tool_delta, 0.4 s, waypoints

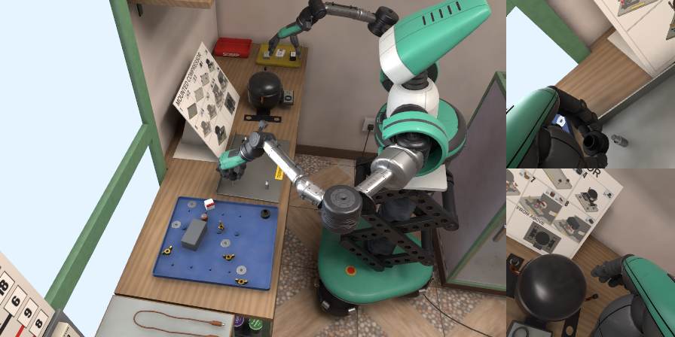R 130 806 1392, 0 100 0, -97 0 26, 96, tips 15 -12 123, 21 106 124, 4 106 125, -13 107 122, -28 104 102. L -70 969 886, 0 100 0, 98 0 -22, 23, tips 14 -24 124, 24 -61 125, 6 -64 125, -10 -41 59, -21 -40 54. Base. Camera 1848, 0 73 69, 100 0 0

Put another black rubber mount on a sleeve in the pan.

R500500500t500500500i500500500m500500500r500500500l500500500 L519496513490501500486t501494499i500503499m500502499r500500500l501500501 B500500500
